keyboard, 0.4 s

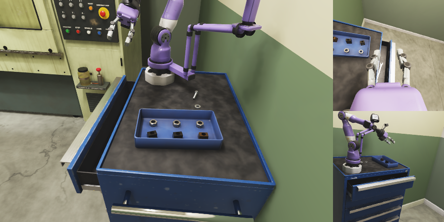R -140 162 608, -16 52 -84, -95 -32 -2, 42. Camera 1386, 2 58 82, 100 -4 0

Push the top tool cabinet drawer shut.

> a53 f57 s6 i4 q14 j7 x42
